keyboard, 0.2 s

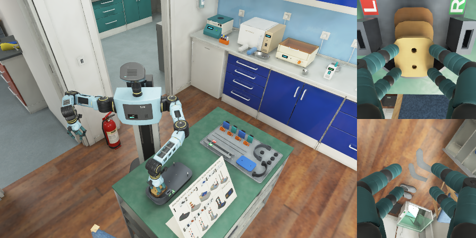R -683 1140 1095, 0 100 0, 97 0 -25, 37, tips 19 -26 131, 19 27 131, -19 27 131, -19 -27 131. L -132 1232 750, 2 100 1, 73 -1 -68, 38, tips 19 23 131, 19 -30 131, -19 -30 131, -19 24 131. Base. Camera 1314, 0 67 74, 100 1 0

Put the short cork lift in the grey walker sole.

L> a1 f7 x15
